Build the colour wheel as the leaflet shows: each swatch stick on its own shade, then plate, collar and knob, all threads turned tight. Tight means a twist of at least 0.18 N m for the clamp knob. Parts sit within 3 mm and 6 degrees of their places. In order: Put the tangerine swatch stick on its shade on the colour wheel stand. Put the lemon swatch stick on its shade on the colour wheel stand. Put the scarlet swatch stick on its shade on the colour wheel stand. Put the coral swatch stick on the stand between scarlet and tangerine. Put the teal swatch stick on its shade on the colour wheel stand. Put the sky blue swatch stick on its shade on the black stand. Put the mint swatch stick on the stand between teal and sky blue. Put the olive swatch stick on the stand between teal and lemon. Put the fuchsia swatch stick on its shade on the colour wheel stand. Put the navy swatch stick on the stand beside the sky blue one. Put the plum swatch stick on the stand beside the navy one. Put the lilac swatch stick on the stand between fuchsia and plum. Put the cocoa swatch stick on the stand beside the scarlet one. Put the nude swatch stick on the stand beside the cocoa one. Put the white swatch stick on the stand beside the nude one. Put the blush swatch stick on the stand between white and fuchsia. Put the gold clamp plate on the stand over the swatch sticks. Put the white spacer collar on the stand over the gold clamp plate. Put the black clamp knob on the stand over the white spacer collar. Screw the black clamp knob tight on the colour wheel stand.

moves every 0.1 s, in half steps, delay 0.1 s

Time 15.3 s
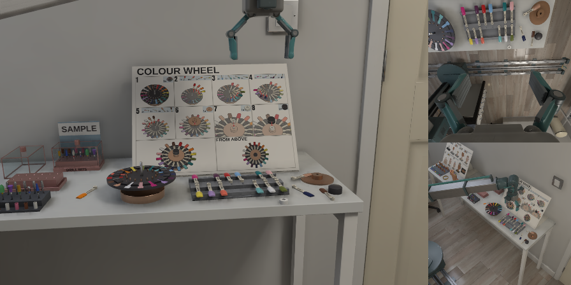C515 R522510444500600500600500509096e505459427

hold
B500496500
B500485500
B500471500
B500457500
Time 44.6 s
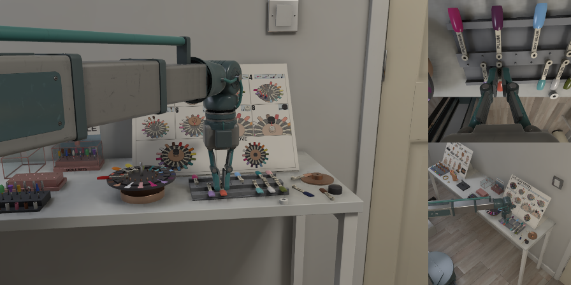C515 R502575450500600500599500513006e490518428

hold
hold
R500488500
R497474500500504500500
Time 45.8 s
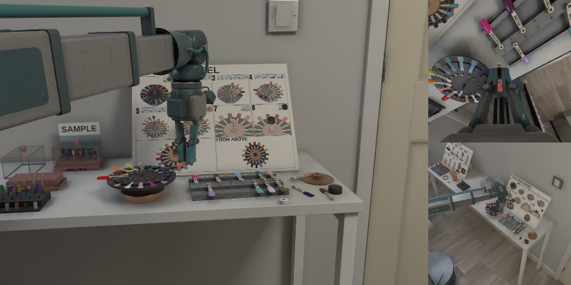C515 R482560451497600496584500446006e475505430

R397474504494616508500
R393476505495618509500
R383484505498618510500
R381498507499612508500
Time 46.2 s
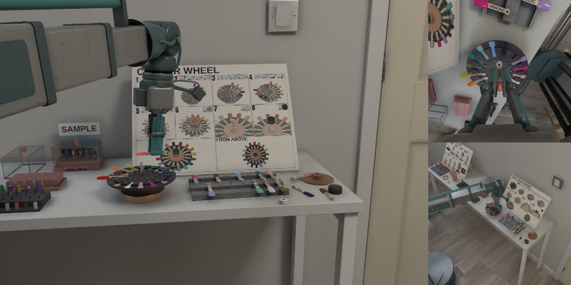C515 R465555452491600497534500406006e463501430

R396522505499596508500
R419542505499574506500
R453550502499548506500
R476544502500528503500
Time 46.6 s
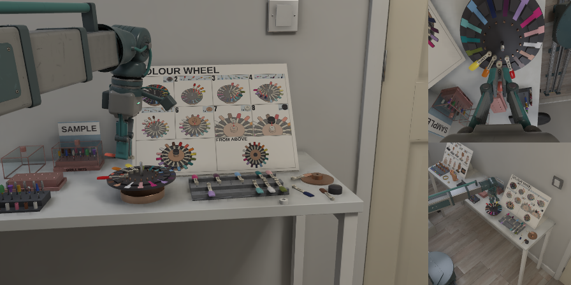C515 R448560453487599502480500402006e449505427

R492528499
R497514500
hold
hold
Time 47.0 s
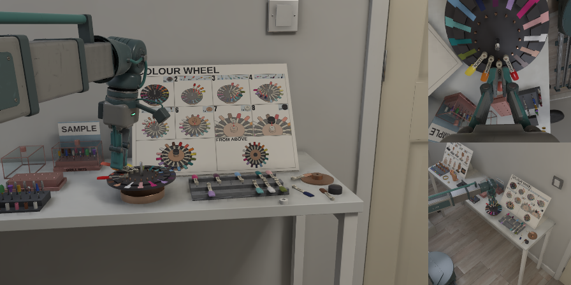C515 R447563453487599503475500403006e448508427

hold
R500506500
R500510503
R500514503
R500514503
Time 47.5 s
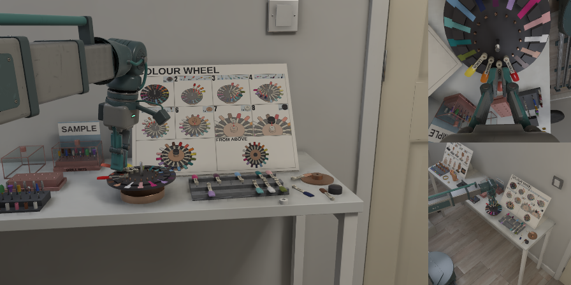C515 R447565453487599503475500403006e448509427

R500510500
R500506500500500500507
hold
hold
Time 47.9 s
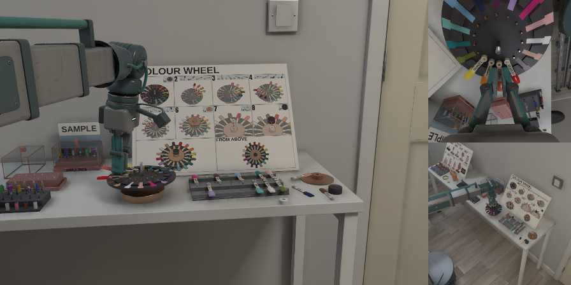C515 R447566453487599503475500403011e448510427

hold
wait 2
R500490500
R503476500500496500500
R520454502502486499500
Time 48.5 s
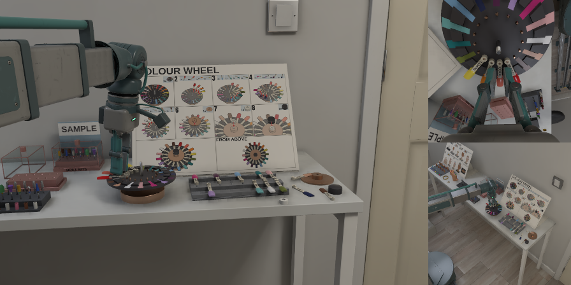C515 R447565453487599503475500403013e448509427

R542440507502474499500
R578440514500454497500
R612452520499434496500
R638468524499412493500
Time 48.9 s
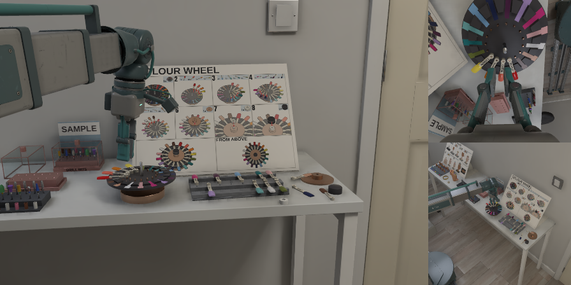C515 R455556454487599501492500400013e457501431

R650482525501400492500
R645494523502394493500
R637502522502394493500
R630506523505396493500
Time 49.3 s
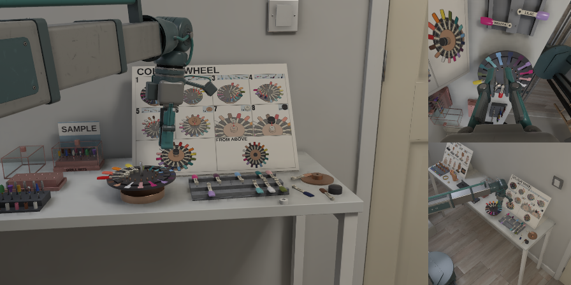C515 R475553458491600497538501408013e471499437

R630510523505396493500
R635514524506392495500
R642522526506390495500
R646532528507394496500
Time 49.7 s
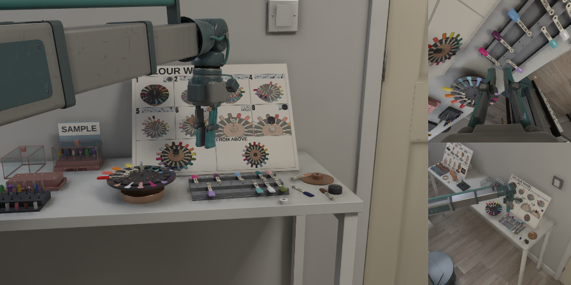C515 R500555462497600496588501452013e492501443

R641544527507404496500
R619556522506424498500
R589566515504442499500
R553560508503464497500
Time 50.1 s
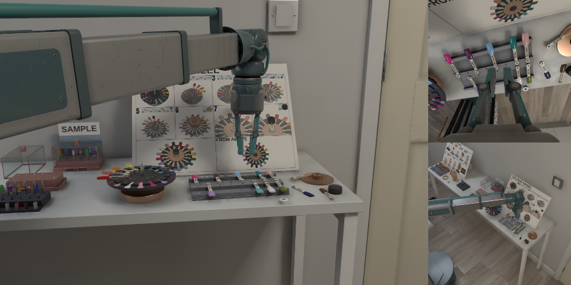C515 R522563466499600499600501501013e510508446

R527550504502480499500
R508530501
hold
hold
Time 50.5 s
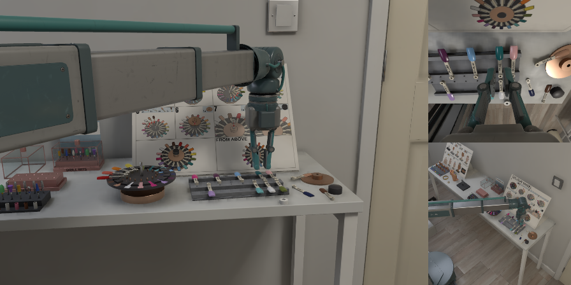C515 R526570467500600500599500513013e513513446

hold
hold
R500512500
R501522502
R501530502
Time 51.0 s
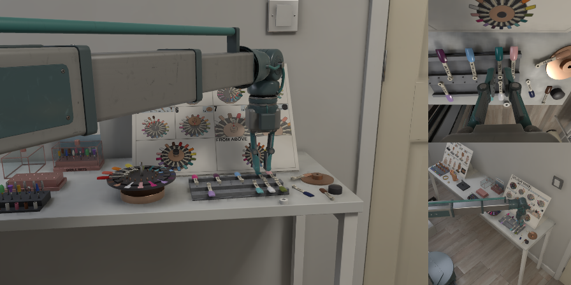C515 R526571467500600500599500513013e513515446

R501528502
R500518500
R500510500
hold
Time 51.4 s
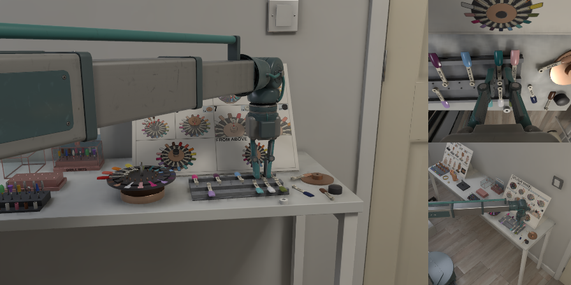C515 R527575467500600500599500513013e513518446

R500502500500500500493
hold
hold
hold
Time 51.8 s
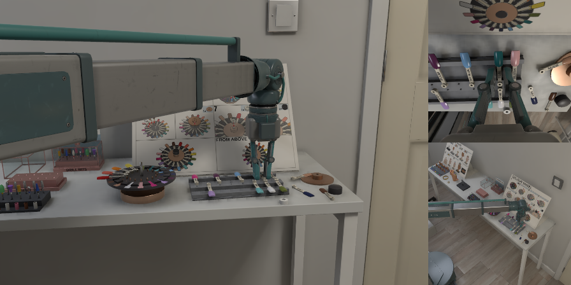C515 R527576467500600500599500513007e513518446

hold
hold
R500500500500500500497
hold
hold
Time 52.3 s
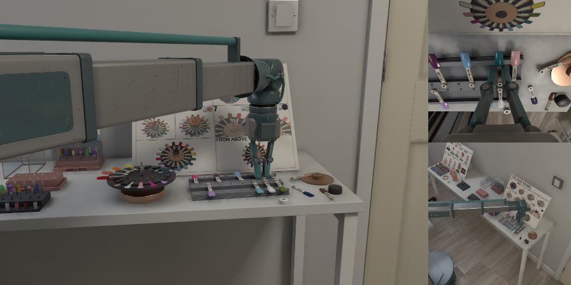C515 R527576467500600500599500513006e513518446

R500490500
R494476499
R473456499503504500500
R445442496503508500500
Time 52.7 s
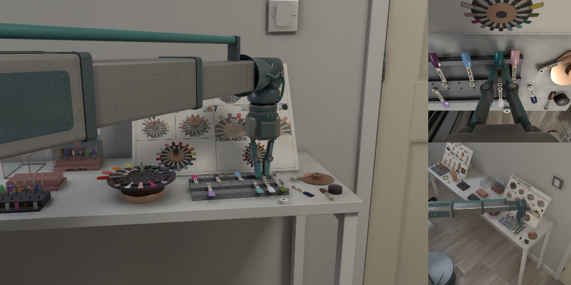C515 R526574467500600500599500513006e513517446

R408440492506514501500
R379446491506520501500
R362454489508524501500
R353462488510528500500
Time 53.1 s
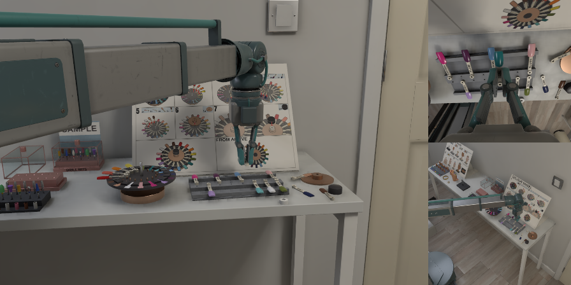C515 R511564466500600503600500505006e496507442

R352470487510530500500
R352474487510530500500
R351480488510528500500
R351488488510526500500
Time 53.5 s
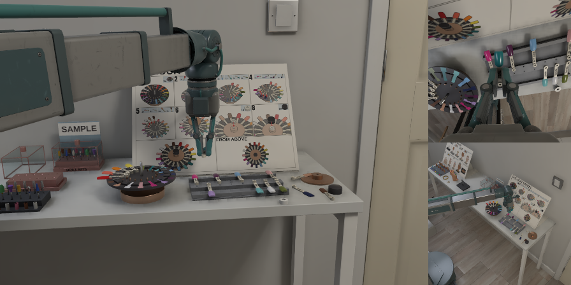C515 R487559464502600508599499488006e473504436

R362504489510522500500
R383520490507516499500
R422530494
R459534497501504502500
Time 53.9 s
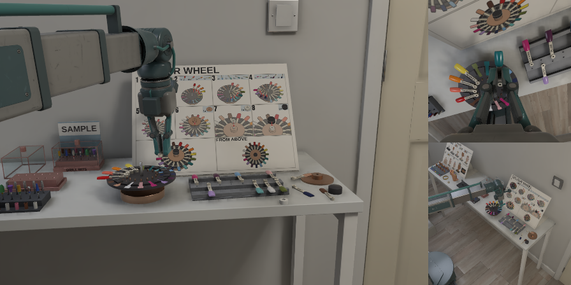C515 R467559462504599513597499477006e457504432

R486524499
hold
hold
hold
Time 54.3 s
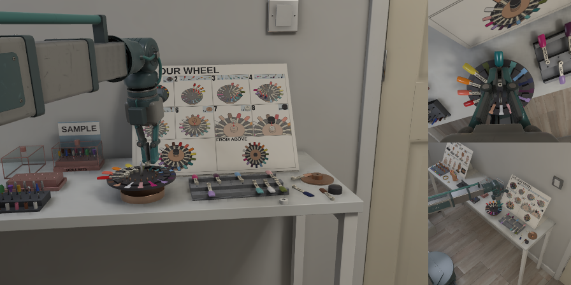C515 R462564462504599513597500475006e453508431

R498506501
R498512501
R498514501
R500514500
R500510500
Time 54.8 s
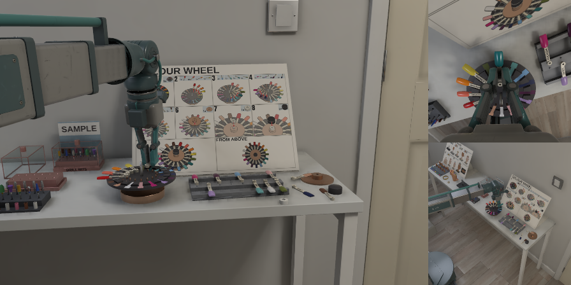C515 R462565462503599513597500475006e453510431

R500508500500500500507
hold
hold
hold
